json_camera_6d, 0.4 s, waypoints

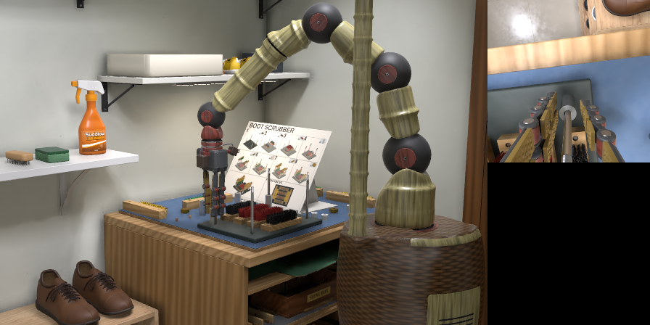R -93 136 1976, 0 99 16, -67 -11 74, 32. Base. Camera 541, 1 -99 -17
{"arm": {"position": [-0.093, 0.136, 1.976], "rotation": [-0.747, 0.109, -0.656, -0.665, -0.115, 0.738], "gripper": 0.032}, "base": [0.000, 0.000, 0.000]}

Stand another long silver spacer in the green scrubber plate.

{"arm": {"position": [-0.095, 0.027, 1.969], "rotation": [-0.747, 0.109, -0.656, -0.665, -0.115, 0.738], "gripper": 0.032}, "base": [0.000, 0.000, 0.000]}
